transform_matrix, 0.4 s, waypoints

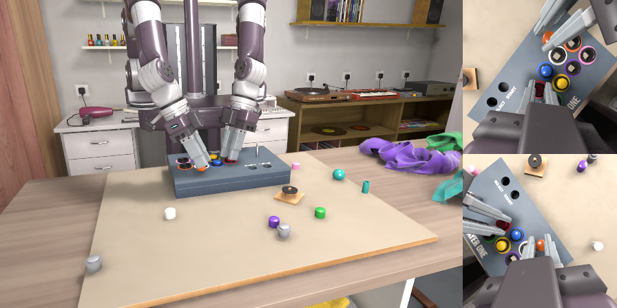R 465 -71 89, 19 41 -89, 91 -42 0, 20. L 417 11 80, 17 -31 -94, -88 -47 0, 20. Base. Camera 1133 -192 353, -90 26 -34, 28 96 0
right matrix: 0.372 0.908 0.193 0.465 0.810 -0.419 0.410 -0.071 0.454 0.004 -0.891 0.089; gripper: 0.020
left matrix: 0.445 -0.880 0.166 0.417 -0.823 -0.475 -0.311 0.011 0.353 0.002 -0.936 0.080; gripper: 0.020
base: 0.000 0.000 0.000

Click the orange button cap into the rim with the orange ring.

right matrix: 0.456 0.858 0.237 0.430 0.765 -0.514 0.388 -0.099 0.455 0.005 -0.891 0.099; gripper: 0.000
left matrix: 0.452 -0.875 0.172 0.418 -0.818 -0.484 -0.311 0.008 0.355 -0.001 -0.935 0.091; gripper: 0.035
